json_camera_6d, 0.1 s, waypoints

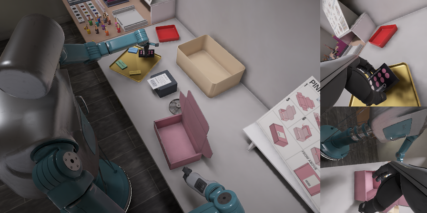R 144 273 850, 24 15 96, -84 -46 29, 73, tips 15 3 124, 21 91 125, 4 90 125. L -87 -341 1434, -1 58 81, 0 81 -58, 55, tips 15 -12 124, 21 -82 125, 4 -82 125. Base. Camera 1030, 1 -58 -81
{"right": {"position": [0.144, 0.273, 0.850], "rotation": [-0.486, 0.874, -0.018, -0.840, -0.461, 0.288], "gripper": 0.073, "thumb": [0.015, 0.003, 0.124], "index": [0.021, 0.091, 0.125], "middle": [0.004, 0.090, 0.125]}, "left": {"position": [-0.087, -0.341, 1.434], "rotation": [1.000, 0.009, 0.005, -0.004, 0.815, -0.580], "gripper": 0.055, "thumb": [0.015, -0.012, 0.124], "index": [0.021, -0.082, 0.125], "middle": [0.004, -0.082, 0.125]}, "base": [0.000, 0.000, 0.000]}

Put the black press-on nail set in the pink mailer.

{"right": {"position": [0.143, 0.273, 0.850], "rotation": [-0.491, 0.871, -0.015, -0.835, -0.466, 0.294], "gripper": 0.073, "thumb": [0.015, 0.003, 0.124], "index": [0.021, 0.091, 0.125], "middle": [0.004, 0.090, 0.125]}, "left": {"position": [-0.086, -0.356, 1.378], "rotation": [0.972, 0.194, -0.129, -0.233, 0.792, -0.565], "gripper": 0.041, "thumb": [0.015, -0.023, 0.123], "index": [0.021, -0.076, 0.124], "middle": [0.004, -0.077, 0.124]}, "base": [0.000, 0.000, 0.000]}
